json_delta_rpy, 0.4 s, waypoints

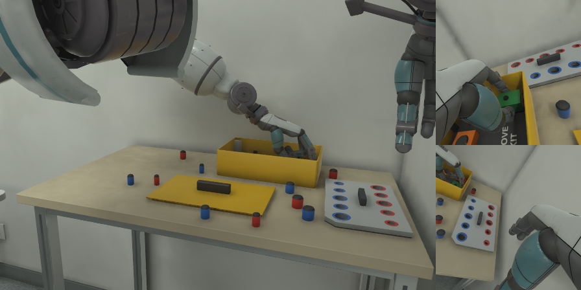R 444 -464 236, 0 0 -100, 100 0 0, 119, tips 21 -14 152, 30 130 154, 6 130 155. L 740 -146 41, -9 -28 -96, -51 84 -20, 2, tips 25 -62 148, 30 -113 155, 9 -55 92. Base. Camera -178 -529 351, 79 56 -25, 58 -81 2

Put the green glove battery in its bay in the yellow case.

{"right": {"position": {"x": 0.1, "y": 0.0, "z": 0.5}}, "left": {"position": {"x": 0.0, "y": 0.0, "z": -5.0}, "rotation": {"roll": -0.1, "pitch": -0.1, "yaw": 0.0}, "grip": 0.00, "thumb": {"thumb_x": 1.0, "thumb_y": -7.0, "thumb_z": -3.2}, "index": {"index_x": -0.3, "index_y": 6.7, "index_z": 0.5}, "middle": {"middle_x": 0.0, "middle_y": 0.0, "middle_z": 0.1}}}
